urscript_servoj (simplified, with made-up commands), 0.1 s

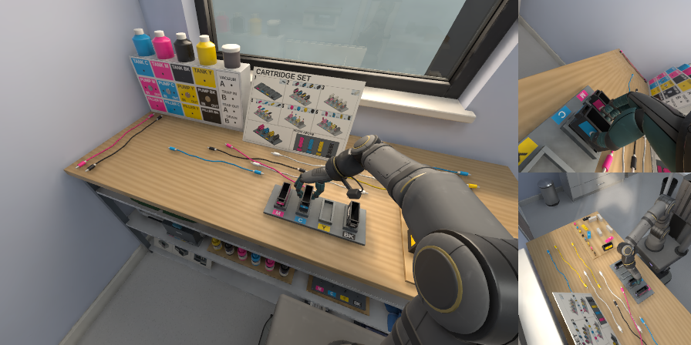R joints -10 11 2 103 41 64 -96, 418 187 69, 0 1 -100, 0 100 1, 21, tips 13 23 104, 20 56 105, 6 56 106. Torso joints 378. Base. Camera 15 188 552, 65 25 -72, 36 -93 0
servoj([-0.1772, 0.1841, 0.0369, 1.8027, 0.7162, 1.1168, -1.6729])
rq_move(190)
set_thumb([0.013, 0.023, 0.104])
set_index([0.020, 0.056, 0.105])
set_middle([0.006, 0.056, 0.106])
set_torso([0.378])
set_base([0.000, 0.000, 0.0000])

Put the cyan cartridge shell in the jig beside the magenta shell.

servoj([-0.1745, 0.1916, 0.0379, 1.8187, 0.7249, 1.1003, -1.6906])
rq_move(237)
set_thumb([0.015, 0.043, 0.098])
set_index([0.019, 0.046, 0.102])
set_middle([0.005, 0.044, 0.102])
